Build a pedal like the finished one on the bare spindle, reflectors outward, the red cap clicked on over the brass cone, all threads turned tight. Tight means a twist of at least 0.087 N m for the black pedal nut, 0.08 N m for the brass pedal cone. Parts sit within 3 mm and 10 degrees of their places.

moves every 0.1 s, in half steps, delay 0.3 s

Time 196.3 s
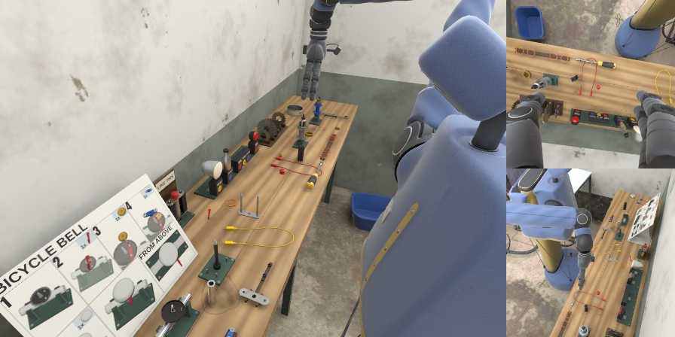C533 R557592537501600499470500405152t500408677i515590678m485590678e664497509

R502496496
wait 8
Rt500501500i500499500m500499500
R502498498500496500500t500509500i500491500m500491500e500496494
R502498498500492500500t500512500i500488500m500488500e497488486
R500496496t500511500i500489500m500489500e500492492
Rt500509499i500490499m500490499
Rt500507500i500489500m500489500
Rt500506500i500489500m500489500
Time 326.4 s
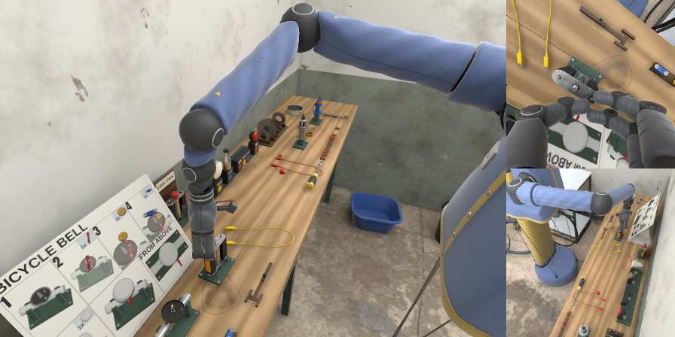C533 R470659390500600500509500400000t500488659i515513661m485505658e533529469

R505498492500402500500i500501500m500506501e496458472
R505496492500402500500t500505500i500494499m500499502e499462476
R506496494500406502500i500494499m500498502e499466476
R506498496500422500500i500494500
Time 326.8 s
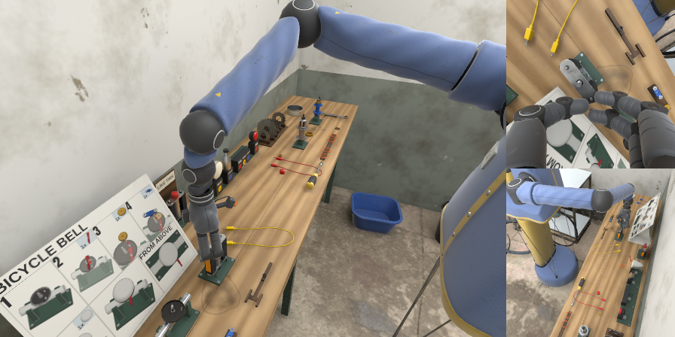C533 R471659390500600500550500413004t500485659i515516661m485507658e532524466

R502498498500490500500t500501499i500499499m500501500
R498498500500562500500t500503497i500497497m500500499
R496498502500594500500t500505496i500495496m500499498e499544524
R496500502500600500500t500506496i500494496m500497498
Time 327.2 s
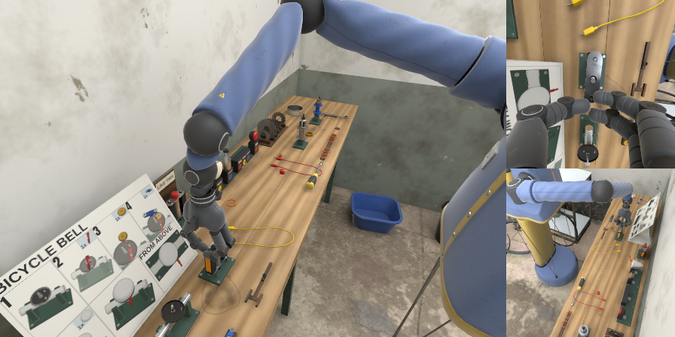C533 R472659389500600500594500465000t500488660i515513661m485507660e532515461

R496498502500598500500i500493497e499546522
R498498504500596500500
R500498502500572500500t500503498i500496498e501530514
Rt500499500i500500499m500501501
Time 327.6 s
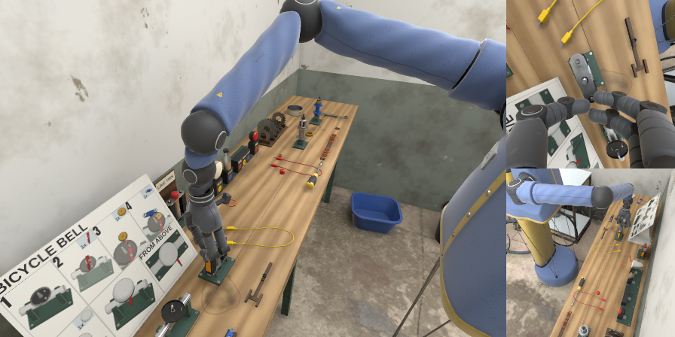C533 R471659389500600500558500418000t500488659i515514661m485507658e532523466

R502498494500482500500t500498500i500502500m500503501
R501498492502436500500t500497500i500503500m500505501
R503498490502410500500t500497500m500504500e494466474
R505498492500402500500i500499500m500505500e496462474
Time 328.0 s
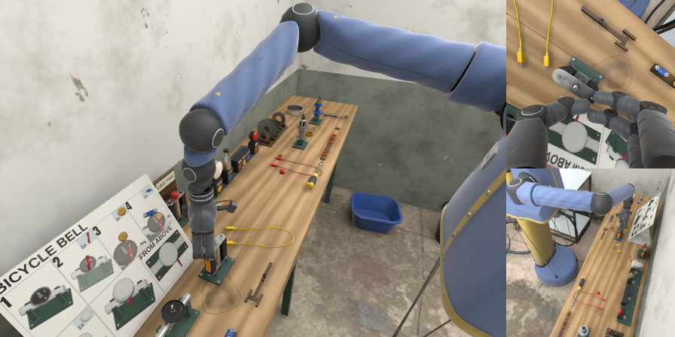C533 R470659391500600500510500401000t500488659i515514661m485505658e532529469

R505496492500402500500t500505500i500495500m500497502e499464478
R506496494500404502500m500497502e501462480
R506498496500422500500i500494499
R502498498500492500500t500501499i500498499m500501500
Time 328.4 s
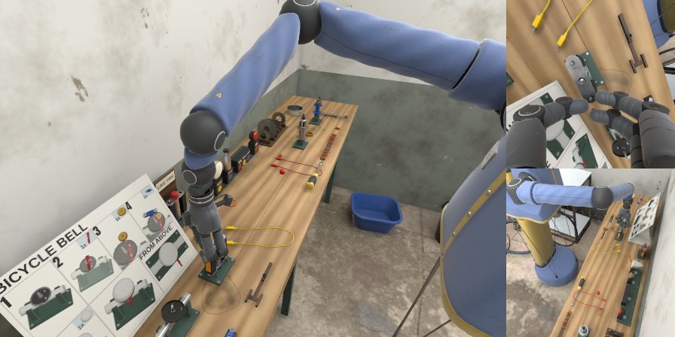C533 R471659389500600500565500424005t500485659i515516661m485510658e532522464

R498498500500564500500t500502497i500496497m500500498
R496498502500594500500t500505496i500494496m500498498e499544524
R496498502500598500500t500506496m500497498
R496498502500596500500i500493496m500497498e501542524
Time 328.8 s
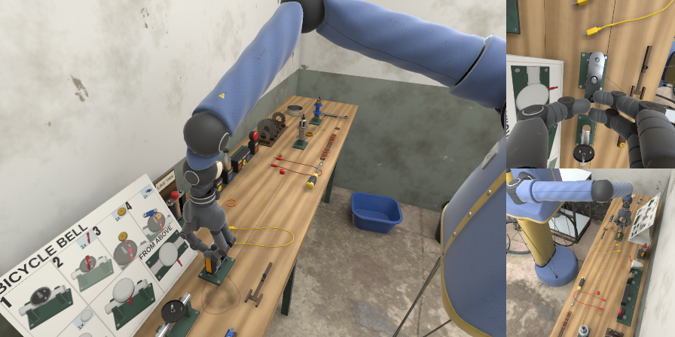C533 R472659389500600501594500465000t500488660i515513662m485507660e532516461

R498498504500596500500t500506496m500498499
R500498502500572500500t500503498i500496498m500499500
R500498500500532500500t500499500i500499500m500501501
R502498494500482500500t500498500i500502500m500503501e498492492
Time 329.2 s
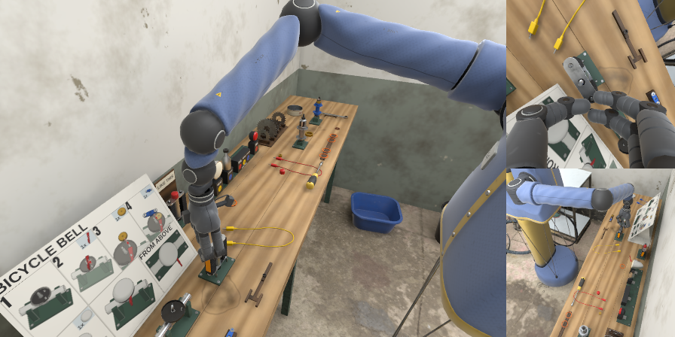C533 R471659390500600500549500413000t500488659i515513661m485506658e532525467

R503498492502436500500t500497500i500503500m500505501
R503498490502410500500t500497500m500506501
R503498492500402500500i500500499m500506501e496462474
R505496492500402500500t500505500i500494499m500497501
